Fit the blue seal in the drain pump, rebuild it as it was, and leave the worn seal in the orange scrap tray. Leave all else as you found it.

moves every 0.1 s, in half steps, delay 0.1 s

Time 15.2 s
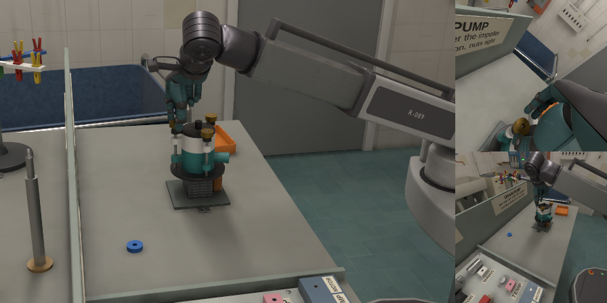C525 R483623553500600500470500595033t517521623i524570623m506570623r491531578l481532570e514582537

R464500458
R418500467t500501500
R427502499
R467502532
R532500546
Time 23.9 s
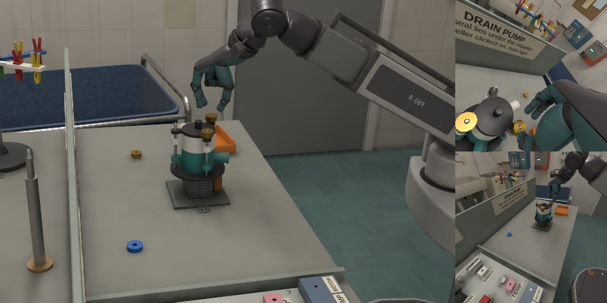C525 R498618564500600500414500551029t515525622i523570623m506570623r491532578l482532570e544580559

R498514496
R499524498
R502530504
R521522518
R536508524
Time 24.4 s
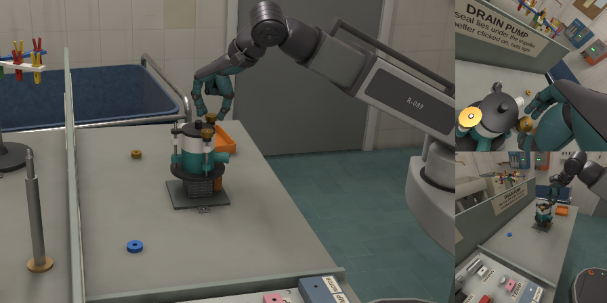C525 R498624564500600500414500551029t515525622i523570623m506570623r491532578l482532570e545584559

R507500483
R465500440
R447500454
R454500500500500500500
R493500554
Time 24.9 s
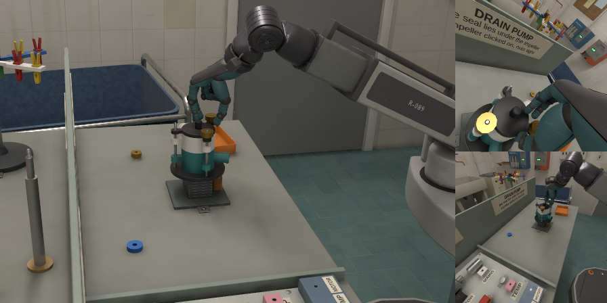C525 R495624559500600500414500551030t515525622i523570623m506571623r491532578l482532570e543584555

R533500578
R552500549
R541500500t495506499
R501500447t499502499
R461500425
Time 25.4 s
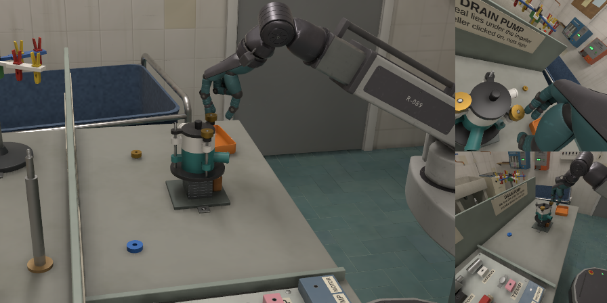C525 R503624566500600500414500551030t515525622i523570623m506570623r491532578l482532570e549585563

R446500452
R457502501
R495500553
R533500578
R550500550t497501500
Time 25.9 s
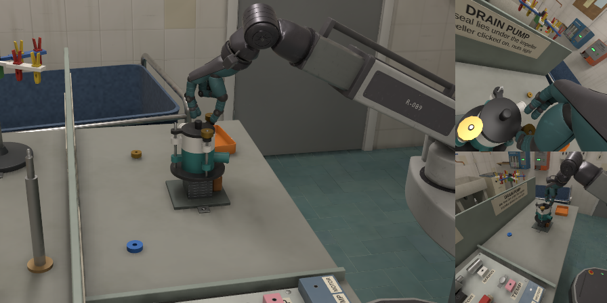C525 R496624564500600500414500551034t520521622i523570623m506570623r491532578l482532570e542584559

R540500503t496505499
R501500447t499501500
R462500423
R446502452
R455502502
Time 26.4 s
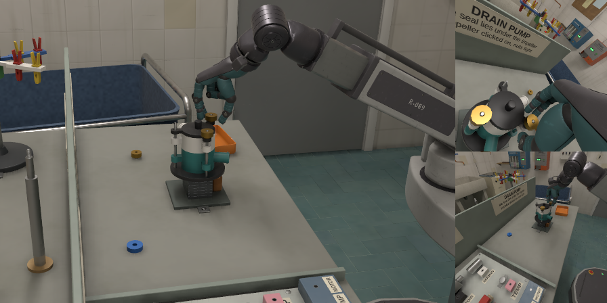C525 R497624558500600500414500551032t515525622i523571623m506573624r491532578l482532570e545584556

R494500556
R536500578
R552500549t497502500
R541500500t496506499
R501500447t500502500
